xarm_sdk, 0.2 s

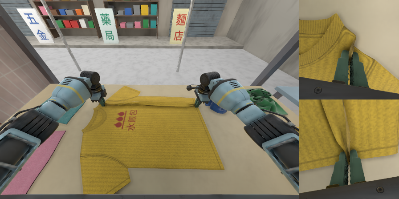R 646 -315 815, 1 0 -100, 100 -1 1, 6. L 655 313 814, 0 -1 -100, 100 -1 0, 5. Base. Head 0 45. Camera 191 0 1321, 71 0 -71, 0 -100 0
right.set_servo_cartesian([645.6, -315.1, 814.8, 179.4, 0.1, 89.7])
right.set_gripper_position(43)
left.set_servo_cartesian([655.1, 313.5, 814.4, -179.8, 0.8, 89.2])
left.set_gripper_position(37)
base.move(0.0, 0.0, 0.0)
head.move(0.0, 45.0)

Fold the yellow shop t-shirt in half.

right.set_servo_cartesian([644.8, -315.3, 809.8, 179.8, 0.1, 89.6])
right.set_gripper_position(33)
left.set_servo_cartesian([655.5, 314.2, 810.3, -179.7, 0.7, 89.3])
left.set_gripper_position(49)
base.move(-0.1, 0.0, 0.0)
head.move(0.0, 45.1)
